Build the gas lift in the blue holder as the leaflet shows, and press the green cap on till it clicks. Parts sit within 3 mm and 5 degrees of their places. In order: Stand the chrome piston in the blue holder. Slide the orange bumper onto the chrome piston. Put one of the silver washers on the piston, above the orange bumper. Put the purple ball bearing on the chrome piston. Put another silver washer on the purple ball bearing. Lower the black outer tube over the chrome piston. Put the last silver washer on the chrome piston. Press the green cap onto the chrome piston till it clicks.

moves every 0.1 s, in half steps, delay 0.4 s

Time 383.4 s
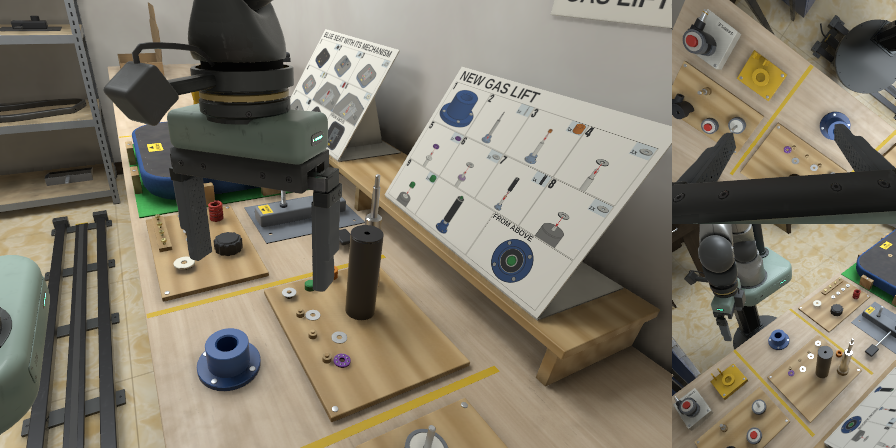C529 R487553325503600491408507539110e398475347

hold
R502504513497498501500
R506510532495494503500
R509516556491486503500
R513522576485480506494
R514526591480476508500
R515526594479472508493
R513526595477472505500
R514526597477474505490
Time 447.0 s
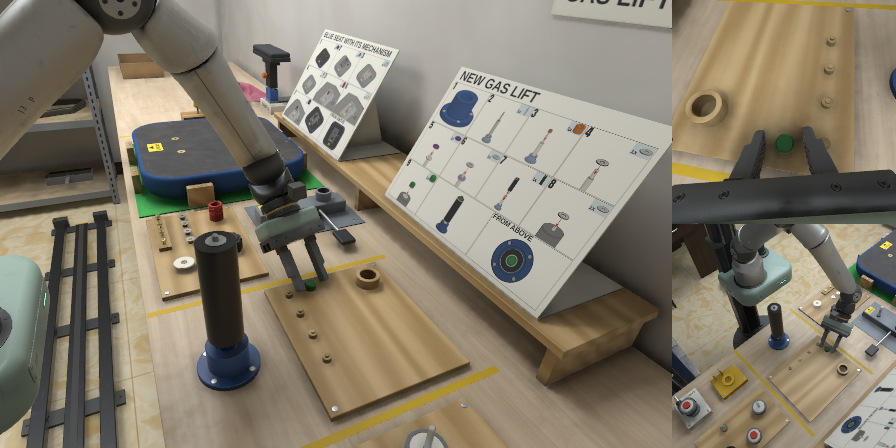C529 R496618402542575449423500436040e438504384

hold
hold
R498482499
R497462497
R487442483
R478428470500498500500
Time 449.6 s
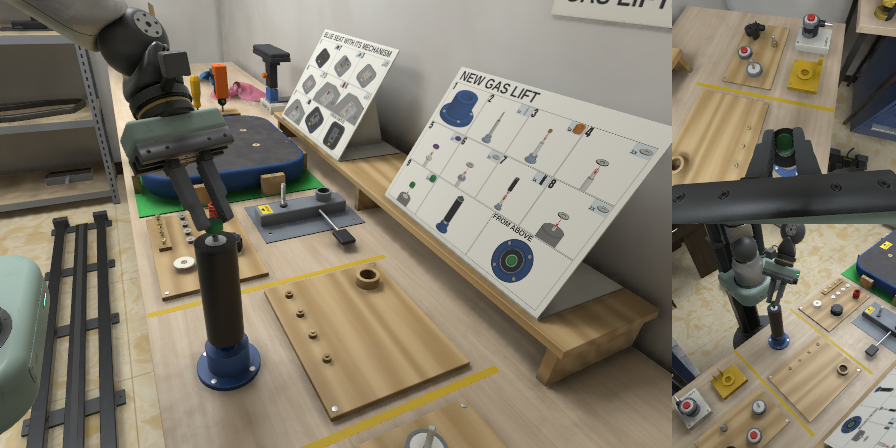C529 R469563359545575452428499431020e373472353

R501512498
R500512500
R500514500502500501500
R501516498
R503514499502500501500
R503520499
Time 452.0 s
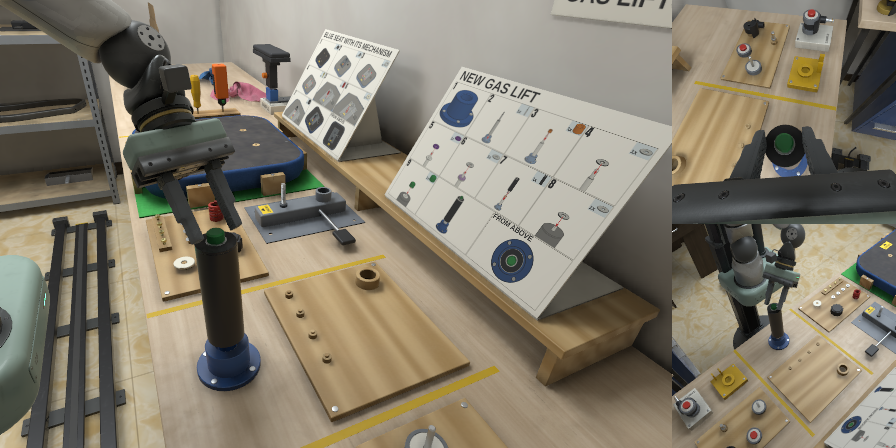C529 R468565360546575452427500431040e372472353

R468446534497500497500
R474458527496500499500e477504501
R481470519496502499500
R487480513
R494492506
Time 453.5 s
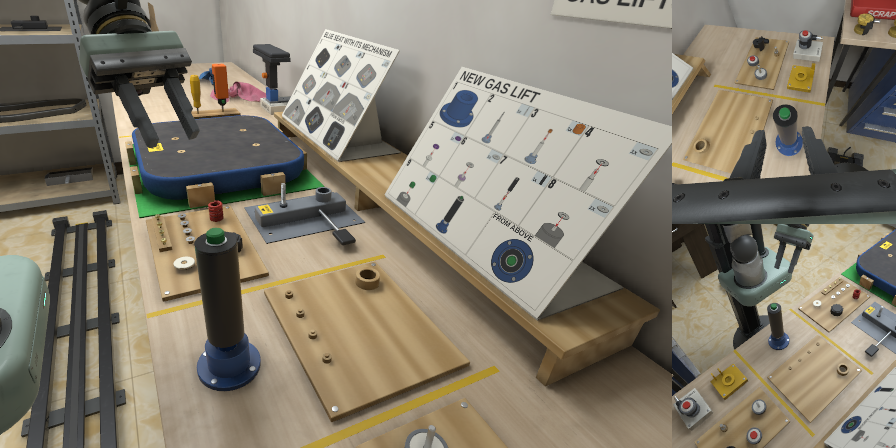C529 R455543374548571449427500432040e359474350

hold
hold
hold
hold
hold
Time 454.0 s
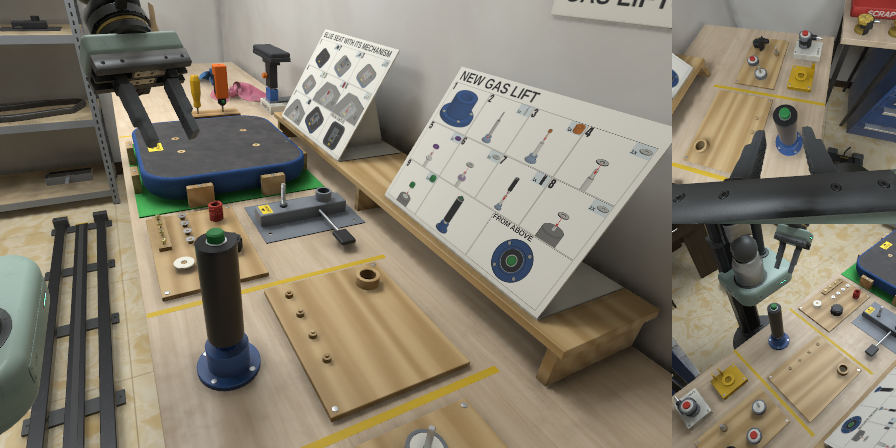C529 R455543374548571449427500432040e359474350

done
